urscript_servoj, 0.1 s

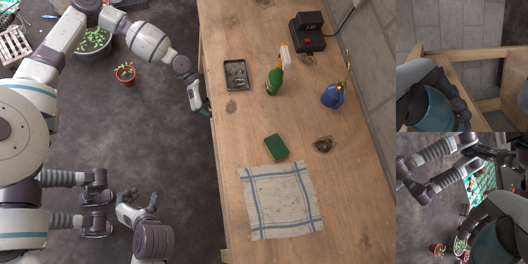R joints 99 62 -46 136 -50 80 66, 452 -103 267, 28 65 -70, -96 19 -21, 46, tips 21 25 153, 30 91 154, 6 91 154. L joints 106 74 -91 107 141 -24 -139, 752 297 37, 79 -22 -57, 27 96 0, 0, tips 21 -51 154, 30 -66 155, 6 -68 154. Torso joints 291. Camera 589 -283 1217, 6 38 -92, 99 -10 2
servoj([1.7265, 1.0873, -0.7994, 2.3708, -0.8780, 1.3953, 1.1464]) # right
rq_move(156) # right
set_thumb([0.021, 0.025, 0.153]) # right
set_index([0.030, 0.091, 0.154]) # right
set_middle([0.006, 0.091, 0.154]) # right
servoj([1.8428, 1.2925, -1.5797, 1.8603, 2.4562, -0.4235, -2.4178]) # left
rq_move(255) # left
set_thumb([0.021, -0.051, 0.154]) # left
set_index([0.030, -0.066, 0.155]) # left
set_middle([0.006, -0.068, 0.154]) # left
set_torso([0.291])

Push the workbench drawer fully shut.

servoj([1.7260, 1.0889, -0.7987, 2.3716, -0.8774, 1.3950, 1.1460]) # right
rq_move(155) # right
set_index([0.030, 0.092, 0.154]) # right
servoj([1.8148, 1.3732, -1.5734, 1.9750, 2.4182, -0.3843, -2.3874]) # left
rq_move(202) # left
set_thumb([0.021, -0.033, 0.154]) # left
set_index([0.030, -0.083, 0.155]) # left
set_middle([0.006, -0.085, 0.155]) # left
